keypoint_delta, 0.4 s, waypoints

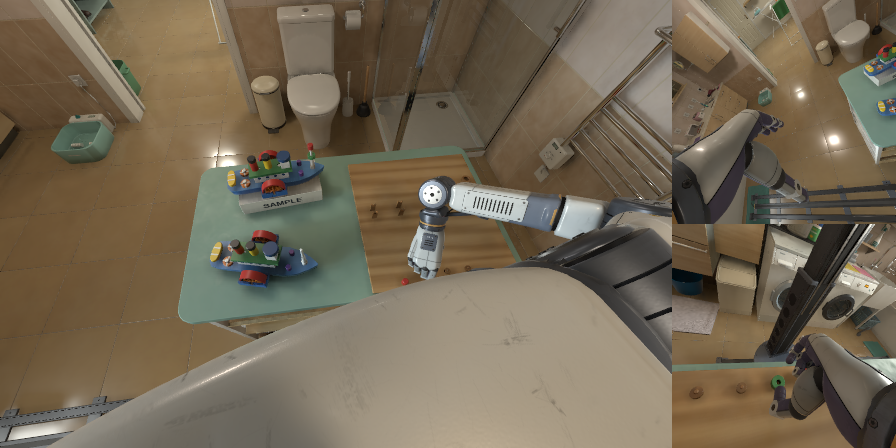R 256 659 237, 24 97 -10, -37 0 -93, 23, tips 16 20 107, 17 74 108, 6 43 74, -10 40 66, -21 39 59. L -578 175 1, 0 100 0, 39 0 -92, 96, tips 15 12 123, 21 -106 124, 4 -106 125, -13 -107 122, -28 -104 102. Base. Head -23 60. Camera 707, 0 87 50, 100 0 0

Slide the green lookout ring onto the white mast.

R501522501496500497499500505t500500500i500500500m500499500r500500500l500500500 L500500500 B500500500 E501500
